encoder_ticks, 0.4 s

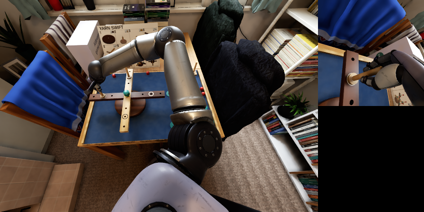R joints 117 43 46 95 75 39 -122, 593 -163 173, 0 0 -100, 100 7 0, 5, tips 12 30 105, 20 49 106, 5 47 105, -8 35 51. Torso joints 749. Base. Head -52 59. Camera 93 -55 666, 32 -40 -86, -78 -62 0
3384,2536,2568,3129,2905,2488,659,5,12,30,105,20,49,106,5,47,105,-8,35,51,749,0,0,2048,1460,2721

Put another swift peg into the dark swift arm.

3389,2537,2569,3129,2912,2491,653,7,13,28,105,20,51,105,5,48,105,-8,35,52,749,0,0,2048,1460,2720
